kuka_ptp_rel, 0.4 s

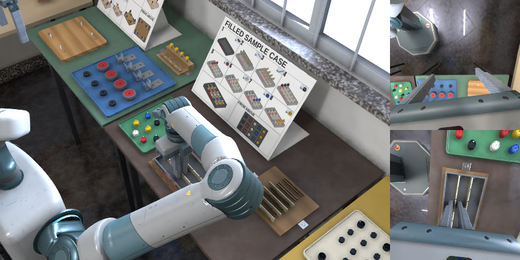R joints 133 36 -119 123 -61 73 -9, 469 -166 29, 0 0 -100, 99 -14 0, 15. L joints 14 136 6 98 138 -102 10, 352 505 276, 0 0 -100, 0 100 0, 128. Torso joints 378. Base. Camera -54 -776 1093, 47 49 -74, 71 -70 -1

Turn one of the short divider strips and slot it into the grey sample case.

R: PTP_REL {A1 1.44, A2 1.80, A3 0.90, A4 -2.89, A5 2.01, A6 3.76, A7 -3.72}
